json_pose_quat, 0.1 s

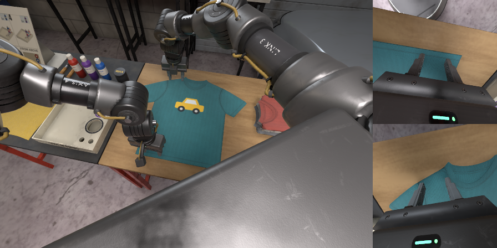R 685 -242 33, 11 -7 -99, -53 -85 1, 50. L 374 -8 31, 0 0 -100, 64 77 0, 50. Base. Head -25 60. Camera 112 -28 633, 45 -21 -87, -42 -91 0
{"right": {"position": [0.685, -0.242, 0.033], "rotation": [0.021, 0.960, -0.273, 0.064], "gripper": 0.050}, "left": {"position": [0.374, -0.008, 0.031], "rotation": [0.001, -0.338, -0.941, 0.000], "gripper": 0.050}, "base": [0.000, 0.000, 0.000], "head": [-0.438, 1.047]}

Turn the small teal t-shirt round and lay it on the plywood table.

{"right": {"position": [0.687, -0.242, 0.023], "rotation": [0.020, 0.959, -0.274, 0.067]}, "left": {"position": [0.371, -0.009, 0.021], "rotation": [-0.001, -0.338, -0.941, 0.000]}}
